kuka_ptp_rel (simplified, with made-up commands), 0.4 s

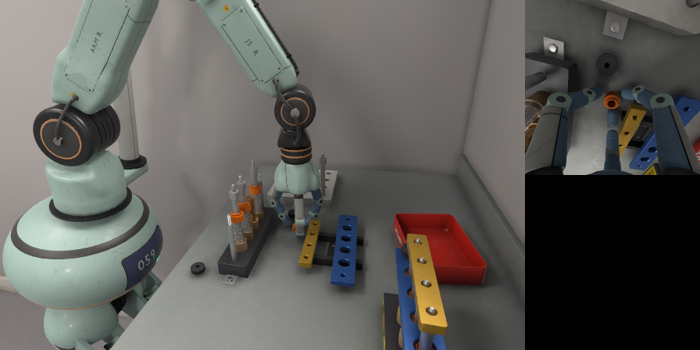R joints -9 22 118 -2 31 27, 398 65 15, 0 0 -100, 96 -28 0, 35, tips 0 -26 147, 21 12 146, -23 13 146. Torso joints 255. Base. Camera 511 -525 406, -27 87 -41, 96 26 -7

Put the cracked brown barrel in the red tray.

PTP_REL {A1 -0.03, A2 -1.61, A3 -0.08, A4 0.09, A5 1.66, A6 -0.08}
GRIP(40.4)
SET_index({index_x -0.1, index_y 0.6, index_z -0.2})
SET_middle({middle_x 1.4, middle_y -0.6, middle_z 0.0})
